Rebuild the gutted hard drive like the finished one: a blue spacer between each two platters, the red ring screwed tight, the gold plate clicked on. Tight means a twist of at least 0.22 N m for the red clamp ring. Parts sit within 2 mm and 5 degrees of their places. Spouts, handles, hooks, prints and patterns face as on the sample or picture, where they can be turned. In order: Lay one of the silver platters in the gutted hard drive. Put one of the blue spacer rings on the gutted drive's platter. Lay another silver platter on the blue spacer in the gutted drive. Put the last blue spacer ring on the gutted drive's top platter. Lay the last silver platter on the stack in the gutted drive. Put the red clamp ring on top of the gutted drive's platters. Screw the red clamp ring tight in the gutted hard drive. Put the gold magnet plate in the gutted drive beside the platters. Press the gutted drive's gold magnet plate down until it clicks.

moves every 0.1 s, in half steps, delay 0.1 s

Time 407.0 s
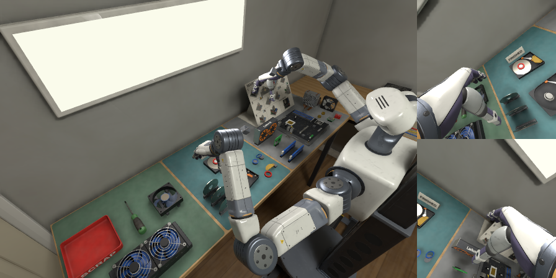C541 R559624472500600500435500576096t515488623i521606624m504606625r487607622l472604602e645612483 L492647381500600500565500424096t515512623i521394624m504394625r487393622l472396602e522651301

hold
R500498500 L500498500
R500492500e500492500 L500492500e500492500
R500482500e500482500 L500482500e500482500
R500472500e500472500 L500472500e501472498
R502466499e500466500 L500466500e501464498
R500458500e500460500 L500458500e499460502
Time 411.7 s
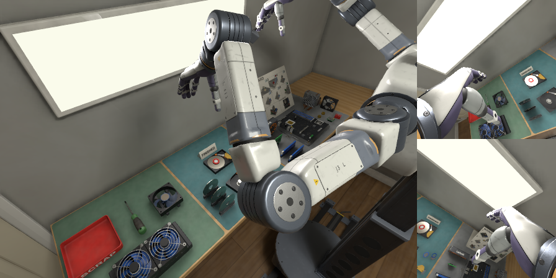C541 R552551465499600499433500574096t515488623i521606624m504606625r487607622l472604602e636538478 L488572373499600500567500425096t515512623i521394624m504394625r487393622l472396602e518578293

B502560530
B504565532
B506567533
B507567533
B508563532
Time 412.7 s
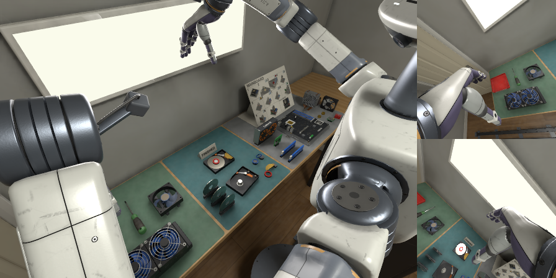C541 R484551401500600500419500558096t515488623i521606624m504606625r487607622l472604602e565538432 L440573297500600500581500441096t515512623i521394624m504394625r487393622l472396602e489578227

B502511506
hold
hold
hold
hold
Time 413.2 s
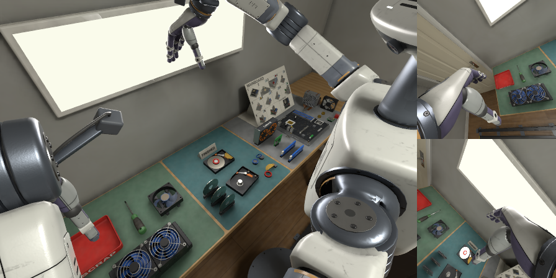C541 R478550394500600500418500557096t515488623i521606624m504606625r487607622l472604602e557538428 L437573290500600500582500443096t515512623i521394624m504394625r487393622l472396602e486578220

hold
hold
hold
hold
hold
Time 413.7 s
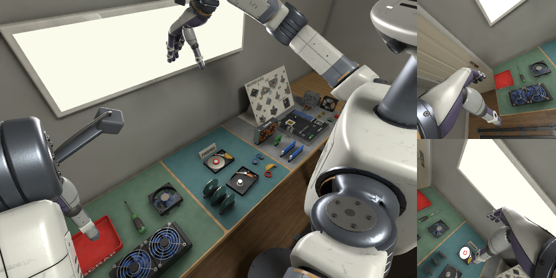C541 R477551394500600500417500556096t515488623i521606624m504606625r487607622l472604602e557538428 L436573290500600500582500443096t515512623i521394624m504394625r487393622l472396602e486578220

hold
E496501
E477506
E446515
E412525
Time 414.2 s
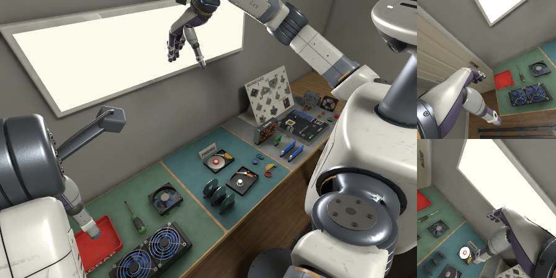C541 R477551394500600500418500557096t515488623i521606624m504606625r487607622l472604602e557538428 L436573290500600500582500443096t515512623i521394624m504394625r487393622l472396602e486578220

E386532
E374535
E380533
E404526
E439517
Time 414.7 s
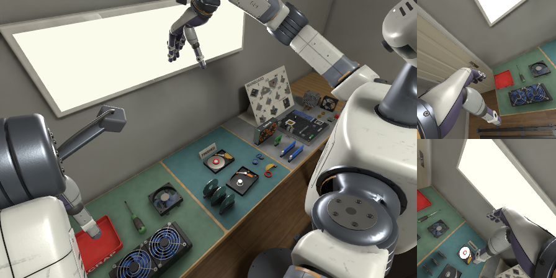C541 R478551395500600500418500557096t515488623i521606624m504606625r487607622l472604602e557538428 L437573290500600500582500443096t515512623i521394624m504394625r487393622l472396602e486578220

hold
hold
hold
hold
hold
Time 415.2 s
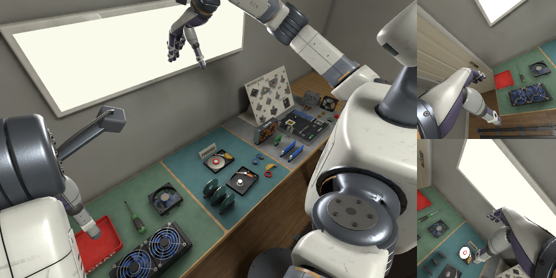C541 R478551394500600500418500557096t515488623i521606624m504606625r487607622l472604602e557538428 L437573290500600500582500443096t515512623i521394624m504394625r487393622l472396602e486578220

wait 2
Li499500500m500507500r500502500
Li497500500m500533494r500520501l501508504
Li495500500m501556473r501552487l503537506
Li495500500m502552456r502563458l507561486
Lm502530460r502544447l506556457
Lm501509477r502516459l505528452
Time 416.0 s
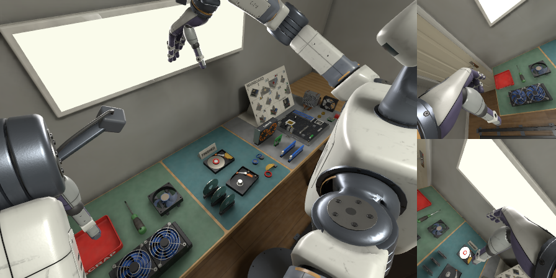C541 R478551394500600500418500557096t515488623i521606624m504606625r487607622l472604602e557538428 L437573290500600500582500443075t515512623i517395624m505448601r488444609l474433608e486578220

Lm501503491r501502485l501504471
Lm500500494r500500498l500499493
Lr500500498l500500498
Lr500499497l500500498
Ll500500498
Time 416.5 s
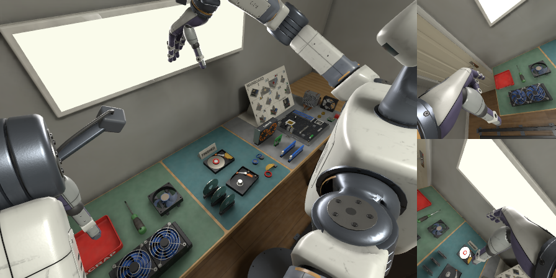C541 R478551394500600500418500557096t515488623i521606624m504606625r487607622l472604602e557538428 L437573290500600500582500443072t515512623i515395624m506456575r490460569l479461562e486578220

Lr500500498
Rm500498500
Ri498500500m500481499r500489501l500498501
Ri496500500m500456485r500458494l502476507
Ri495500500m502444462r502436467l506446496
Rm502457456r503448447l507438468
